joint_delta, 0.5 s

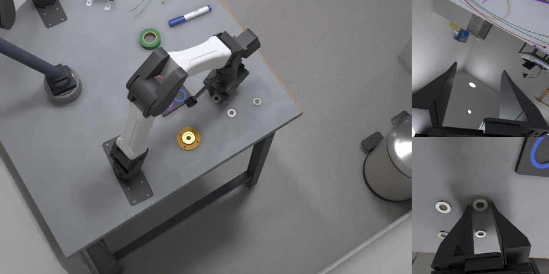R joints 15 21 103 52 90 -10, 373 -224 15, 5 2 -100, -42 91 0, 34. L joints -48 -58 167 10 27 -8, 280 324 109, 93 -29 -22, 22 93 -30, 75. Camera 34 -789 1574, 16 29 -95, 89 -45 1

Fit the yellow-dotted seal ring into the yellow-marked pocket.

R500500505495500501488
